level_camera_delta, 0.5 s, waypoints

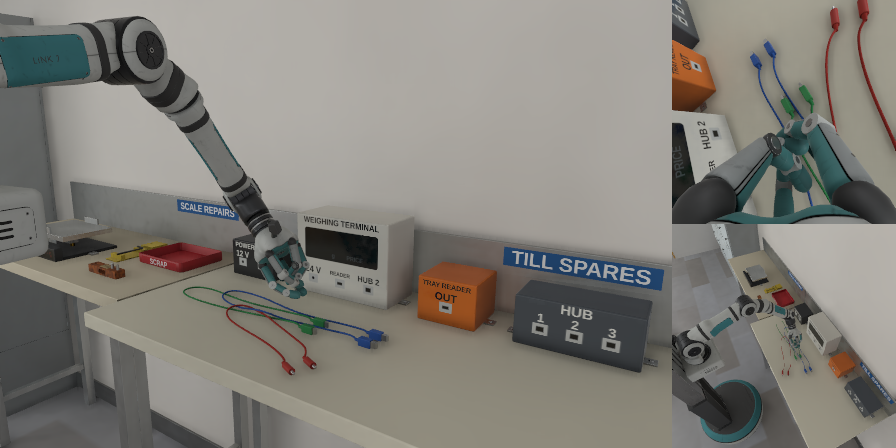R -73 362 1025, 55 74 -39, -61 67 43, 26, tips 0 30 94, -4 2 130, 10 14 147, -9 13 147, 15 6 113. Base. Camera 438, 0 21 98, 100 0 0

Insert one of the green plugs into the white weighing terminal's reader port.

R545533466500500500499t500498506i488503485m500500500r500500500l503500496 B500500500
